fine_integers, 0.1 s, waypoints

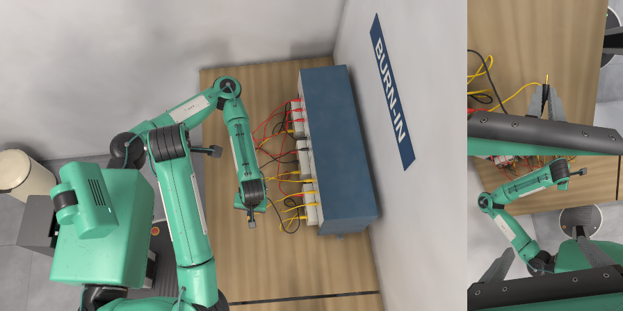R 314 147 650, -3 26 -97, 11 -96 -26, 110. L 453 148 121, -9 -6 -99, -99 11 8, 11. Base. Camera 529 -246 1611, -9 38 -92, 100 5 -8
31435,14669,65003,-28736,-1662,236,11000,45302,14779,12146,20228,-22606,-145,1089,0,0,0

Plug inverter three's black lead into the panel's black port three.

31408,14659,65012,-28742,-1662,232,11000,48123,18717,13549,24597,-19202,619,40,37,5,-6
